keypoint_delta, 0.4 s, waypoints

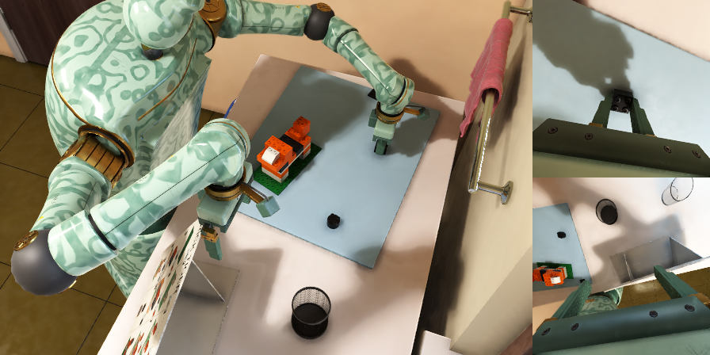R -81 816 480, 0 100 0, -38 0 -92, 110. L 282 1156 920, 0 100 0, -34 0 -94, 31. Base. Camera 1868, -2 82 58, 100 2 0

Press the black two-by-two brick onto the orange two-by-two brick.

R500500500 L459459501500500511499500490 B500500500
